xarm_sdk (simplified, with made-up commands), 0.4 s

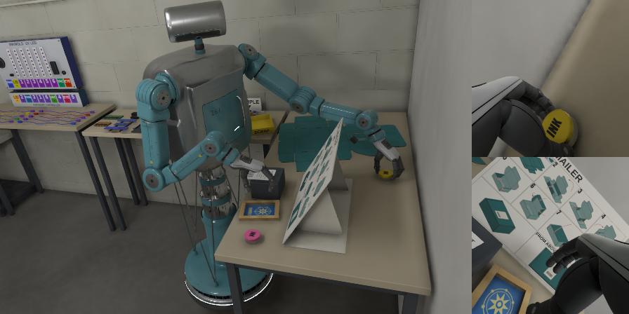R 388 -131 118, 16 7 -99, 89 42 17, 62, tips 15 8 124, 22 85 125, 4 86 126. L 658 310 20, 0 0 -100, -99 13 0, 47, tips 15 -11 125, 21 -75 126, 4 -73 126. Base. Camera 1080 -921 811, -62 62 -47, 75 65 -12
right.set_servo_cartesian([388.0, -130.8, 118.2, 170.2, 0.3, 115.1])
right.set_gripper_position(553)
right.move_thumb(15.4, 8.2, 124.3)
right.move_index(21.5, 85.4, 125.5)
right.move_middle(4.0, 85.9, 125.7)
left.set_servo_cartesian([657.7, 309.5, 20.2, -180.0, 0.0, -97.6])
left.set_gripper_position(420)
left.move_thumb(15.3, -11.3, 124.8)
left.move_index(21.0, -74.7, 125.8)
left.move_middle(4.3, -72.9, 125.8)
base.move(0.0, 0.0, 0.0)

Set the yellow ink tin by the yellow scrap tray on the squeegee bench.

right.set_servo_cartesian([388.4, -131.2, 117.8, 170.3, 0.0, 115.1])
right.move_thumb(15.4, 8.0, 124.3)
right.move_index(21.5, 85.6, 125.5)
right.move_middle(4.0, 86.1, 125.8)
left.set_servo_cartesian([657.9, 309.2, 29.7, -180.0, 0.0, -97.5])
left.set_gripper_position(272)
left.move_thumb(16.3, -28.6, 122.7)
left.move_index(21.0, -64.9, 123.6)
left.move_middle(4.4, -69.1, 123.7)
base.move(0.1, -0.2, 0.0)
